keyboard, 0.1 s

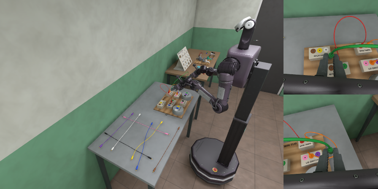R 498 855 1600, -55 68 49, 67 0 75, 11. L 280 854 1355, -55 69 48, 67 1 74, 11. Base. Camera 1095, -2 56 83, 100 4 0

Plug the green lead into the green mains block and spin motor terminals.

R> x5 L> x5 B -2 -11 -0.1
